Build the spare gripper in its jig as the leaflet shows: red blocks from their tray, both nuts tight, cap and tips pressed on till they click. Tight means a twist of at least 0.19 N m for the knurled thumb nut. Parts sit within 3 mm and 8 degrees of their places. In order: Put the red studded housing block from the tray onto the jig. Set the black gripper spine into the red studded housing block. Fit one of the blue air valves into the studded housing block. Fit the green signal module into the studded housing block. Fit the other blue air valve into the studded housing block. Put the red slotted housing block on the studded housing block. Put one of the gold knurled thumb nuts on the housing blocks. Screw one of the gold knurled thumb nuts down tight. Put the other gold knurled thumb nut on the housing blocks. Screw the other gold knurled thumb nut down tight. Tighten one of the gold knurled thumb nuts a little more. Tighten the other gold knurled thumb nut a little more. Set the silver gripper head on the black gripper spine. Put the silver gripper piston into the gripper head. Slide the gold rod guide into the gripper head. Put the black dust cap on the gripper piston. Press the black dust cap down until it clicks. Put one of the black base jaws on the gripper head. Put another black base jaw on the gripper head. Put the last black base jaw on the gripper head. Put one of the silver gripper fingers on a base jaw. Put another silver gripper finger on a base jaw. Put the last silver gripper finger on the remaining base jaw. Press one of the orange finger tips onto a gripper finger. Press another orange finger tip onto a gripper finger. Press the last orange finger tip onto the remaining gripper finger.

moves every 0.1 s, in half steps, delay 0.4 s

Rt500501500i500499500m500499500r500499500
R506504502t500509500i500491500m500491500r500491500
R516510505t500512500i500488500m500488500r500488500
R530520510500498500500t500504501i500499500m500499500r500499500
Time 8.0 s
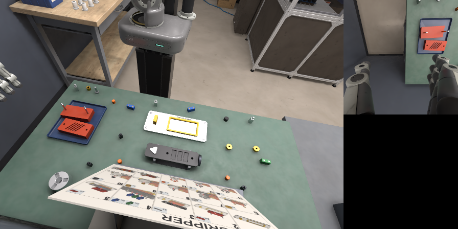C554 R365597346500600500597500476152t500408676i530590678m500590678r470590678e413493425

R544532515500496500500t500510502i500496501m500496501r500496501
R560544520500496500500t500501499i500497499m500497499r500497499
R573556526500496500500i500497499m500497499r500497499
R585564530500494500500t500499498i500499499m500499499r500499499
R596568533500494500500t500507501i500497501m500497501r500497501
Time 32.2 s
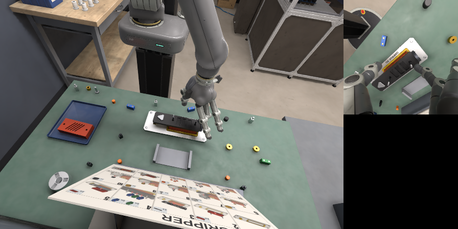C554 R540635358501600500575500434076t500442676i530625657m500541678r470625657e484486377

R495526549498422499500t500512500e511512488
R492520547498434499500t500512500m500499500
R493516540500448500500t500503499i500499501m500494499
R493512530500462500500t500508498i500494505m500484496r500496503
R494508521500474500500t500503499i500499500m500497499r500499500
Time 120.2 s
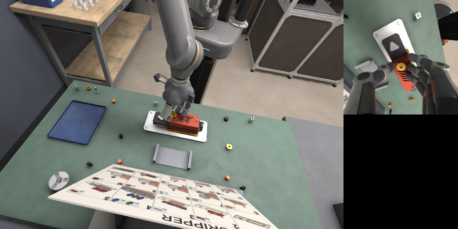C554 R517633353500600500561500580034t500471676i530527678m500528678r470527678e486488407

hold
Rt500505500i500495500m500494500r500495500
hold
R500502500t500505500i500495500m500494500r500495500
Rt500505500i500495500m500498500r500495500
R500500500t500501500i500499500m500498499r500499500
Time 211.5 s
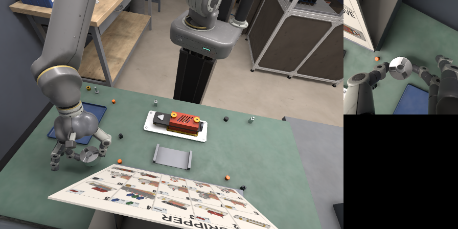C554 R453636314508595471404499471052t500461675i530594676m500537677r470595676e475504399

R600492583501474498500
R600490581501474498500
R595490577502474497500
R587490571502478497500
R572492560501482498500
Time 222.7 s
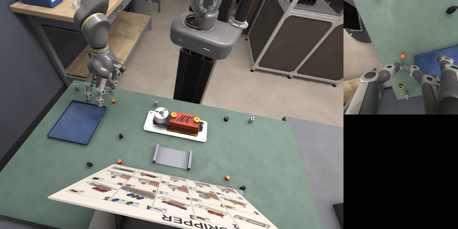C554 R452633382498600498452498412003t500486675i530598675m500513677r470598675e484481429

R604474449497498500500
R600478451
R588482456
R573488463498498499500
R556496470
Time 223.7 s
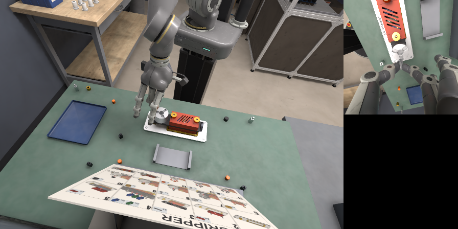C554 R501621357497600496455495411003t500486675i530595677m500513677r470595677e509472416

hold
hold
hold
hold
hold
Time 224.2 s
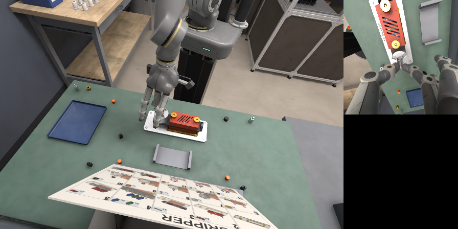C554 R504622355498600495455495411003t500486675i530595677m500513677r470595677e509472415

R500502500
R503506500499498502500
R504510501
R503510502500498503500
R502510501
R500512500
R499512502
R500510500
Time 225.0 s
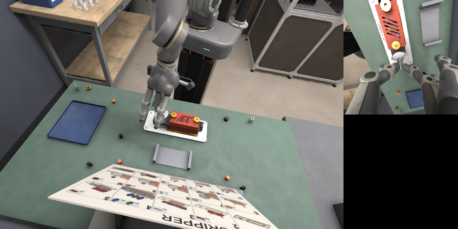C554 R504624356496600495456494411003t500486675i530595677m500513677r470595677e509472413

R500510500
R500510500
R500510500
R500510500
R500510500
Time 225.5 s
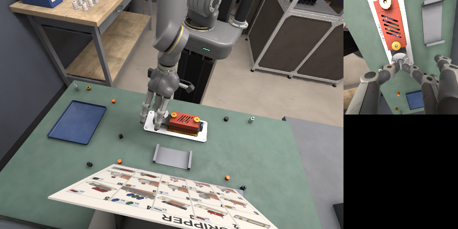C554 R504627356496600495456494410003t500486675i530595677m500513677r470595677e508474410

R500510500
R500510500
R500510500
R500508500
hold
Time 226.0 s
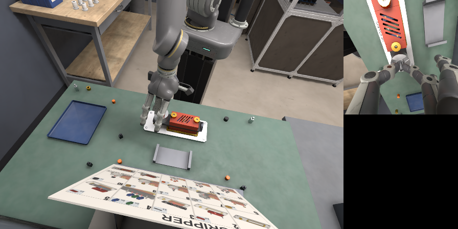C554 R504630356496600495456494410003t500486675i530595677m500513677r470595677e507475408

R500500500
hold
hold
hold
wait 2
Rt500506498m500489496
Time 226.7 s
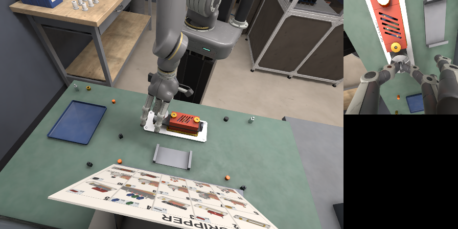C554 R504631355496600495456494410003t500486675i530595677m500513677r470595677e507476407

R500498500t500501500m500499500
Rt500499500m500501500
R499498502t500497500m500502500
R498494503t500496499m500503499
R495488506500504500500m500503499
R486486515500510500500t500497500i500504498r500504498
R475488523500518500500t500497500i500516491m500502500r500516491
R459492534501526498500t500497501i500519489r500520488
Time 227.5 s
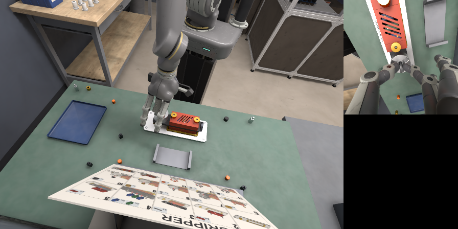C554 R504631356496600495456494410008t500484676i530595677m500515678r470595677e507475408

R445496546501536498500i500519488m500501501r500519487
R431504558501546498500i500515489r500515489
R419510567501552498500i500511491r500510492
R408514568501556498500i500508494
R402518566501560498500r500504497
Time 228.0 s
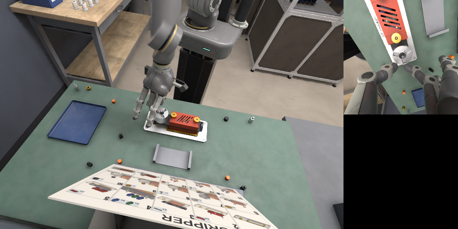C554 R497628362496600496441494419015t500480675i530610668m500518677r470610668e507473414

R399520564501562498500
R397520560501562498500e447522520
R393520555500562500500
R390520549500560500500
R390520542500560500500
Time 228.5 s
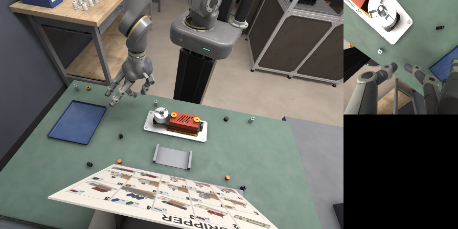C554 R473632380497600499408497460016t500479676i530625657m500519678r470624657e498475420

R387520537500560500500
R387522533498560499500
R391522528498556499500
R403522522500550500500e452544504
R418522516500542500500
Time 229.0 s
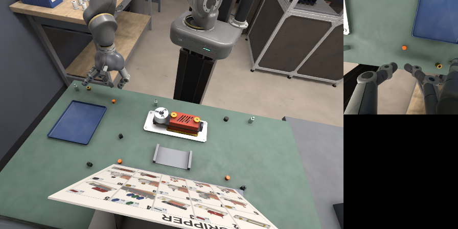C554 R440638395499600500403499524016t500479676i530625657m500519678r470624657e482484425

R436520512499532502500
R451518508500522503500
R470514503500514503500
R486512502499508502500
R496506502
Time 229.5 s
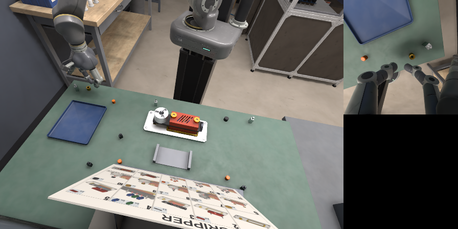C554 R417644401501600500422501562016t500479676i530625657m500519678r470624657e469496426

hold
hold
hold
hold
hold
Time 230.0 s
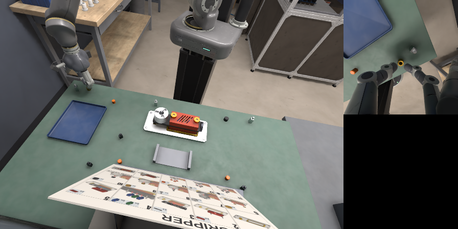C554 R411647402500600499428501569016t500479676i530625657m500519678r470624657e467499425

hold
Rt500492500m500508500
hold
hold
hold
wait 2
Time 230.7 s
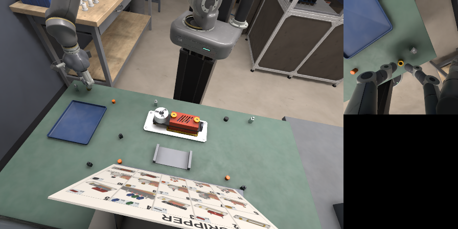C554 R411647402500600499428501569026t500475676i530625657m500524678r470624657e467499425

R500502500
R498508499
R498516499503500500500
R500522497
R501522498
R502516501
R500508500
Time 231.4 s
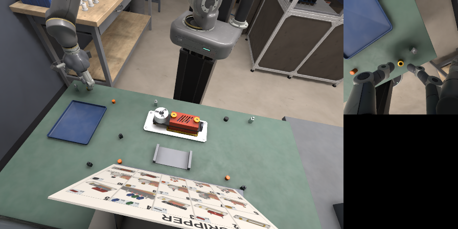C554 R411648402500600499428500569032t500471676i530625657m500527678r470624657e466500424

R500504500
hold
hold
Rt500504500m500495500
Rt500508500m500492500
